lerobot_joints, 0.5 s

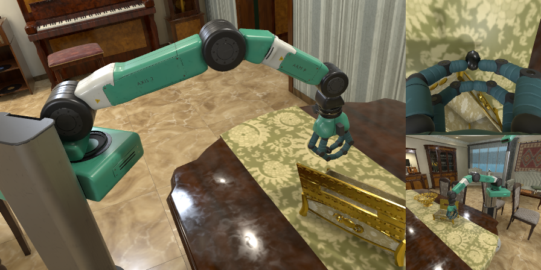R joints 57 71 54 2 50 -9, 430 -560 108, 7 -7 -100, 65 -75 10, 13, tips 18 -15 132, 18 14 130, -18 5 132, -18 -6 132. Torso joints 901. Camera -454 -649 766, 73 42 -54, 42 -90 -14
{"j1.pos": 57.0, "j2.pos": 71.0, "j3.pos": 54.2, "j4.pos": 1.6, "j5.pos": 49.5, "j6.pos": -8.9, "grip.pos": 11, "thumb_x.pos": 18.4, "thumb_y.pos": -15.0, "thumb_z.pos": 131.5, "index_x.pos": 18.4, "index_y.pos": 14.5, "index_z.pos": 130.3, "middle_x.pos": -18.4, "middle_y.pos": 5.2, "middle_z.pos": 131.8, "ring_x.pos": -18.4, "ring_y.pos": -5.7, "ring_z.pos": 131.7, "t1.pos": 900.6}

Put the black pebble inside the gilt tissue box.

{"j1.pos": 63.0, "j2.pos": 71.7, "j3.pos": 49.0, "j4.pos": 0.6, "j5.pos": 57.6, "j6.pos": 26.2, "grip.pos": 0, "thumb_x.pos": 18.4, "thumb_y.pos": -7.6, "thumb_z.pos": 127.0, "index_x.pos": 18.4, "index_y.pos": 4.1, "index_z.pos": 125.1, "middle_x.pos": -18.4, "middle_y.pos": -7.2, "middle_z.pos": 124.4, "ring_x.pos": -18.4, "ring_y.pos": 6.8, "ring_z.pos": 124.2, "t1.pos": 900.6}
